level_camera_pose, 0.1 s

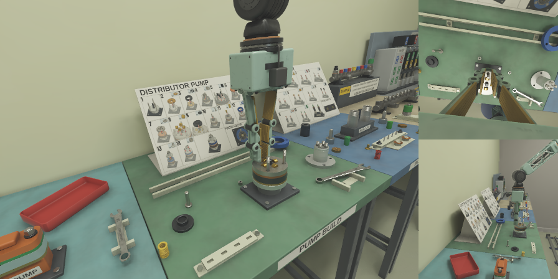R 112 236 479, 0 100 1, 86 0 50, 18. Base. Camera 344, -3 37 93, 100 9 0
R528559370500600501586500550018 B500500500

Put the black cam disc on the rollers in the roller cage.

R528559370500600500586500550018
